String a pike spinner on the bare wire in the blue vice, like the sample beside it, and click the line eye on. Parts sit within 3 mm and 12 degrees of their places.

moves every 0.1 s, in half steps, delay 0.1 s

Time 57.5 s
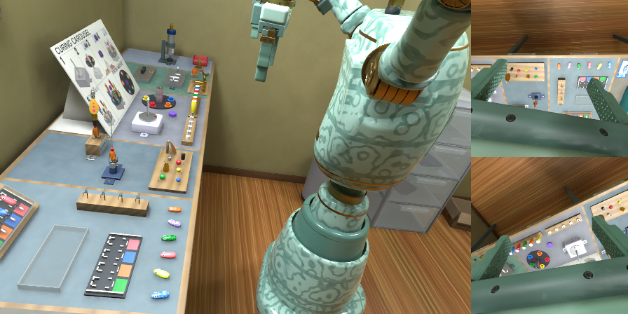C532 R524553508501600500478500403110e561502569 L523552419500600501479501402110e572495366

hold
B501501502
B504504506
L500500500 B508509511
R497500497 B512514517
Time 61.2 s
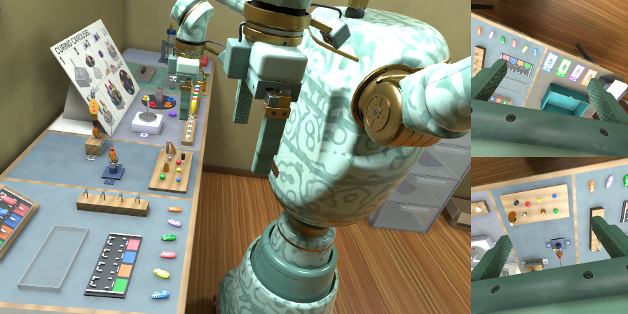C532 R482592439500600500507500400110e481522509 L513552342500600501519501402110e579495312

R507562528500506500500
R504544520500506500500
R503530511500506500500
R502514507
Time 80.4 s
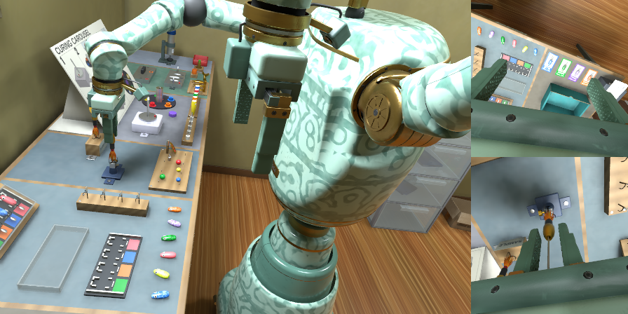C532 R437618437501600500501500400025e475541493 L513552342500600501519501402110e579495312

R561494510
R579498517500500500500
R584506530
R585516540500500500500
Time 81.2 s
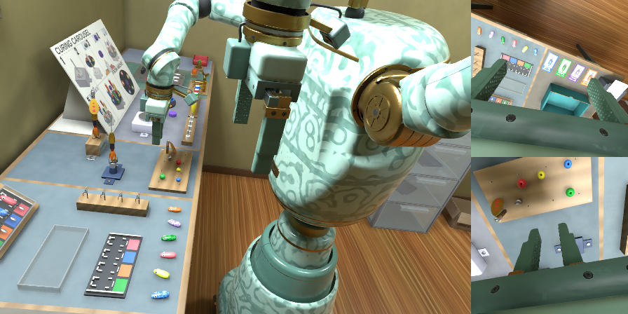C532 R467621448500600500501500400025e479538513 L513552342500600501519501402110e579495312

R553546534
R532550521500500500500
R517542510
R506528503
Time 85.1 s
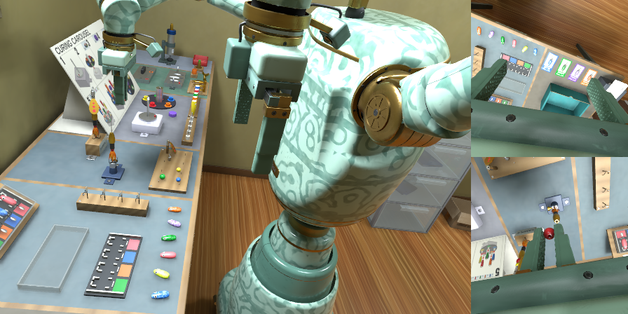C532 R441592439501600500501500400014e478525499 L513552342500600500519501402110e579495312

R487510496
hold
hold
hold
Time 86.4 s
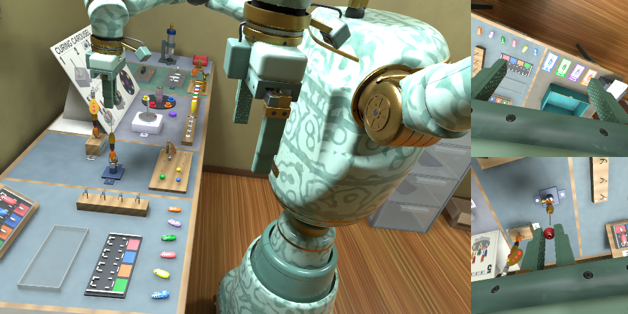C532 R437595437500600500501500400014e477527496 L513552342500600501519501402110e579495312

R501516499
R500514500
R500512500
R500512500
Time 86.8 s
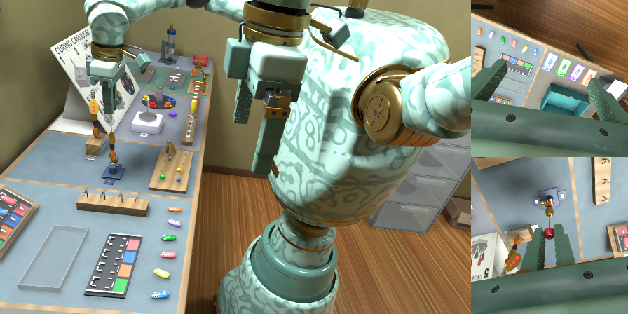C532 R437599437500600500501500400014e477529495 L513552342500600501519501402110e579495312

R500510500
R501506501
hold
hold
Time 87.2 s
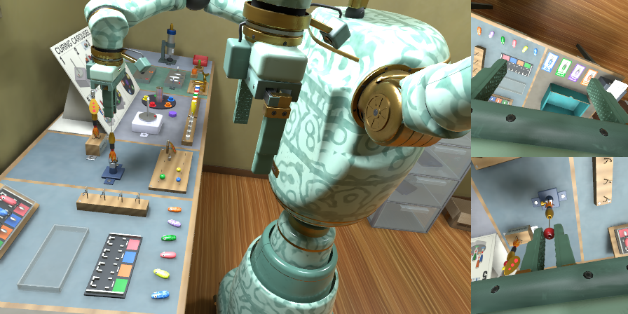C532 R437601437500600500501500400014e477530495 L513552342500600501519501402110e579495312

hold
R501514499
R501530499
R500540500
R499544501
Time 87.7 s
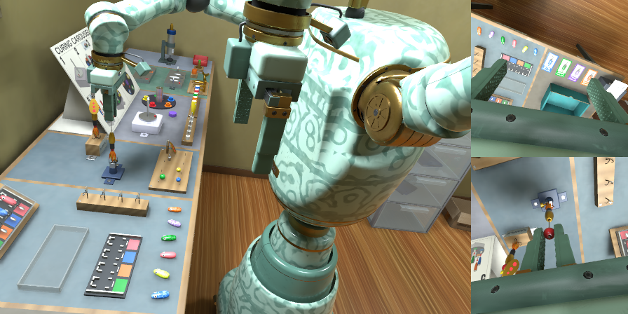C532 R437604437500600500501500400014e476532495 L513552342500600501519501402110e579495312

R500536500
R501524501499500501510
R501512501500500500508
hold
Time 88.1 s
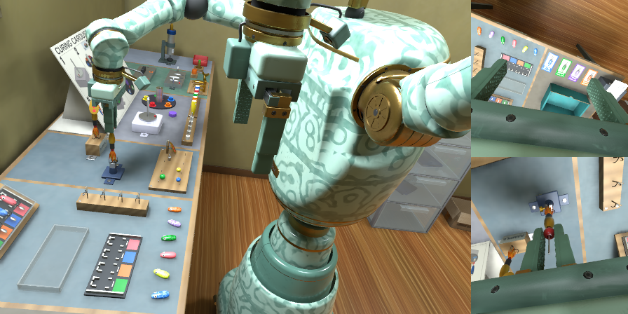C532 R437612437500600500501500400022e476536495 L513552342500600501519501402110e579495312

hold
hold
hold
R518496501
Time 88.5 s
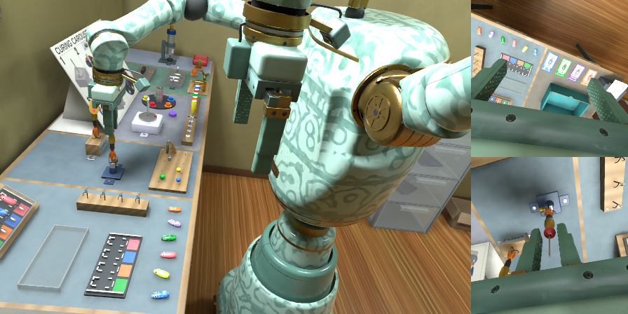C532 R437612437500600500501500400022e476537494 L513552342500600501519501402110e579495312

R537494501
R560496506500504500500
R577502510500508500500
R587516517500510500500
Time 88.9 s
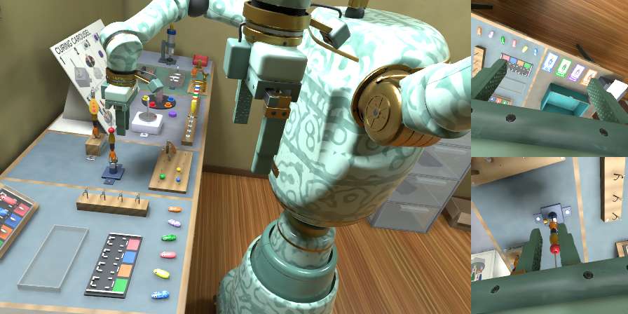C532 R446612438500600500499500400022e476535498 L513552342500600501519501402110e579495312

R590528523500512500500
R588536526500514500500
R585540526500514500500
R582546526500512500500
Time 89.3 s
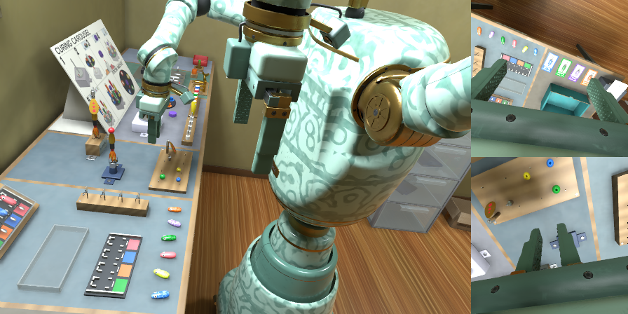C532 R465618442499600500490500401022e477536507 L513552342500600501519501402110e579495312

R573552523500512497500
R550554516500512497500
R529552510500512500500
R514542505500512500500
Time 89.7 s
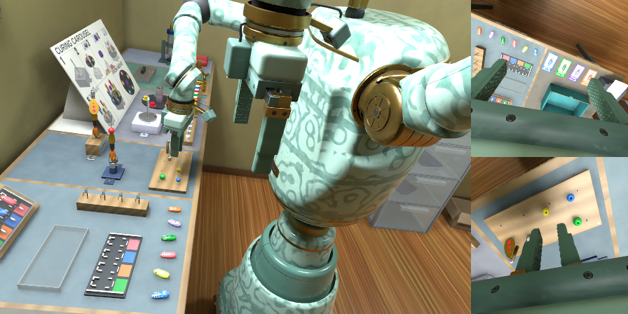C532 R479629446500600500481500402022e478542511 L513552342500600501519501402110e579495312

R507530501500508500500
R503516500500504500500
hold
hold
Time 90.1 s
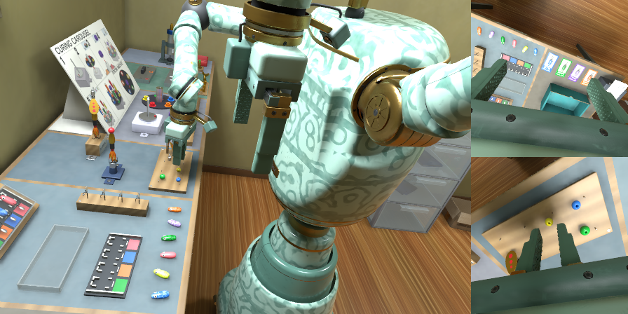C532 R480635447500600500476500403022e478547511 L513552342500600501519501402110e579495312

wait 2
R499508501
R499520501
R501528501500502497500
R501528501
R500524500500500500500
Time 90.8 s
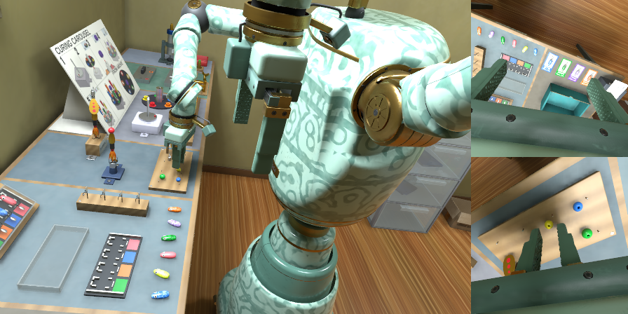C532 R480639447500600500475500403022e478549510 L513552342500600501519501402110e579495312

R500516500
R500508500
hold
hold
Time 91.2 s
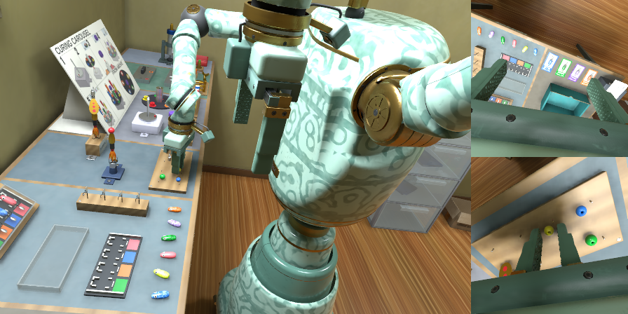C532 R480643447501600500475500403022e478552510 L513552342500600501519501402110e579495312

R503500500500500500478
hold
R500500500
hold
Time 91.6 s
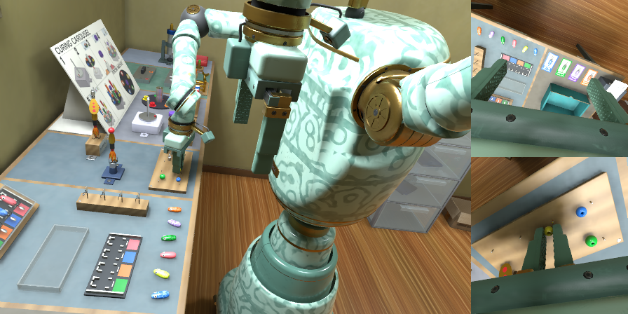C532 R480643447501600500475500403011e478552509 L513552342500600501519501402110e579495312

hold
hold
R501480501
R501456501
R497428500500496500500
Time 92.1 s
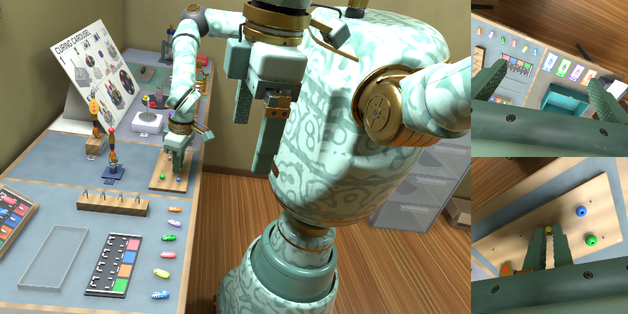C532 R480641447501600500475500403011e478551510 L513552342500600501519501402110e579495312

R491410498500492500500
R476400494500488500500
R460404491501488499500
R441412487501488499500
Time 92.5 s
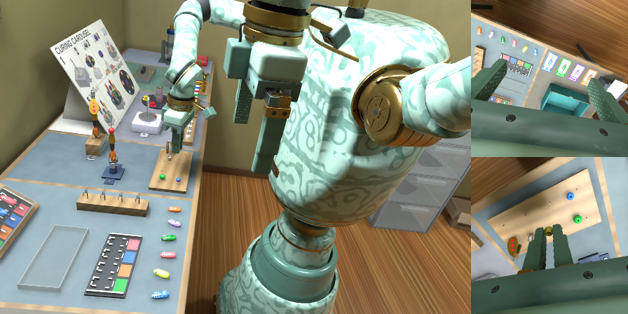C532 R477623446500600500481500402011e478539513 L513552342500600501519501402110e579495312

R428420484501488501500
R423424481501490501500
R420426481500490500500
R418432480500488500500
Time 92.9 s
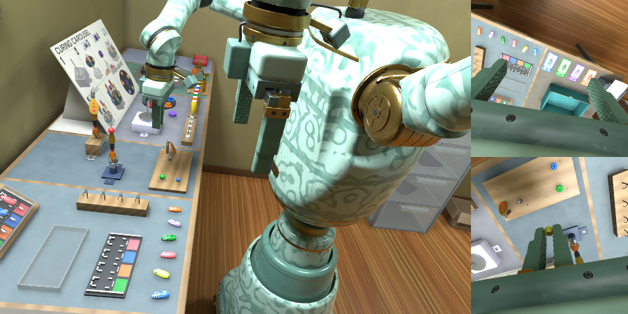C532 R462605443501600500489501401011e479529509 L513552342500600501519501402110e579495312

R417440481499488501500
R420462481500488503500
R427484482500490503500
R448504488501492501500
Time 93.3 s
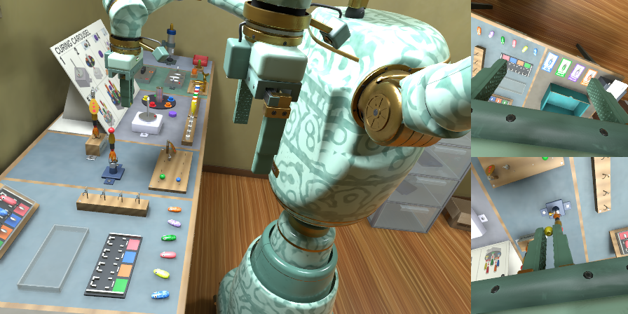C532 R444593439501600500498500400011e479524501 L513552342500600500519501402110e579495312

R469512493
R486510498499498501500
hold
hold
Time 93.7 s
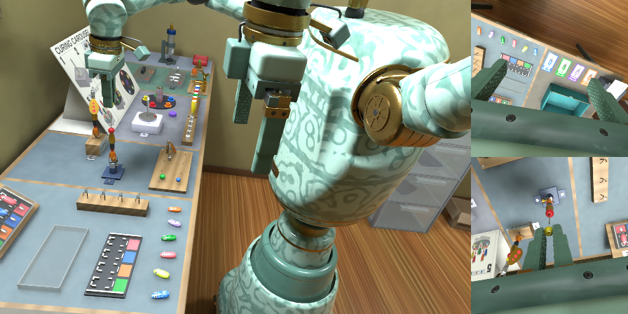C532 R436594437501600500501500400011e477526495 L512552342500600501519501402110e579495312

hold
R500506500
R500514500
R501516499
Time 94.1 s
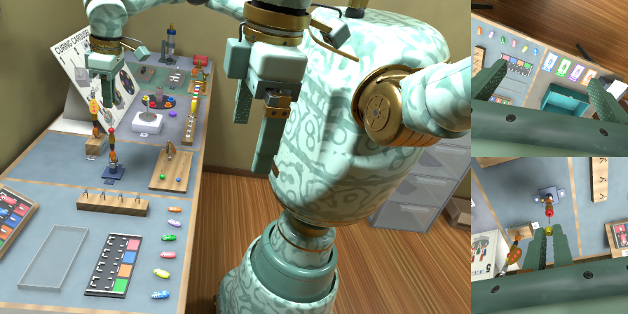C532 R436595437500600500502500400011e477527495 L513552342500600501519501402110e579495312

R501516499
R500514500
R500512500
R501512501
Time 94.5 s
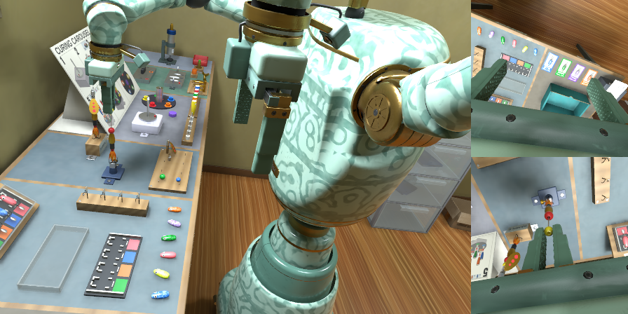C532 R436599437500600500502500400011e477529495 L513552342500600501519501402110e579495312

R501510501
R500506500
R500502500
hold
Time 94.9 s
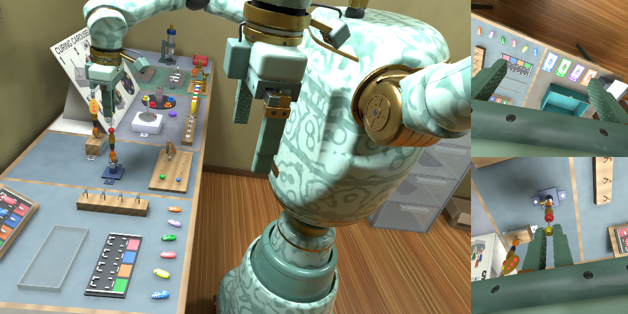C532 R436601437500600500502500400011e477530495 L513552342500600501519501402110e579495312

hold
R501516501
R500534500
R500538500
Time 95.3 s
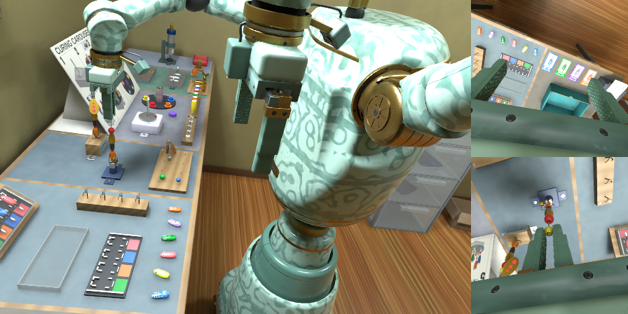C532 R436604437500600500502500400011e476531495 L513552342500600501519501402110e579495312

R500530500500500500510
R501516501
hold
hold
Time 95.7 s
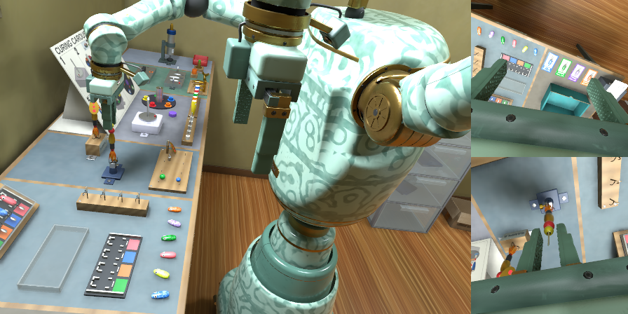C532 R436609437500600500502500400021e476534494 L512552342500600501519501402110e579495312

hold
hold
R521496500
R546494506500500500497
R568498524
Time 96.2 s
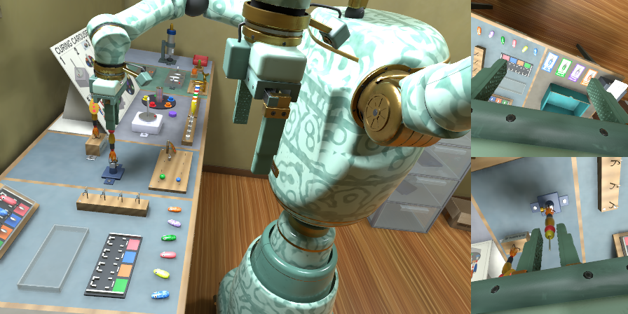C532 R439609437500600500502500400021e476534495 L512552342500600501519501402110e579495312

R580508543
R573524566
R562538583
R555544591
